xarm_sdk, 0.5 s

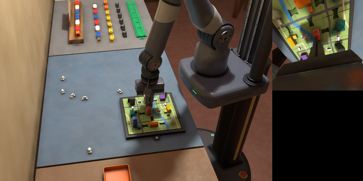R 361 39 886, 0 0 -100, 98 -21 0, 5. Base. Camera 753 916 1768, -27 -71 -64, -93 36 -1
arm.set_servo_cartesian([360.5, 38.7, 885.7, 179.9, -0.1, 77.8])
arm.set_gripper_position(37)
base.move(0.0, 0.0, 0.0)

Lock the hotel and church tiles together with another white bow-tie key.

arm.set_servo_cartesian([360.4, 38.8, 879.7, 179.9, -0.1, 77.8])
arm.set_gripper_position(0)
base.move(0.0, 0.1, 0.0)
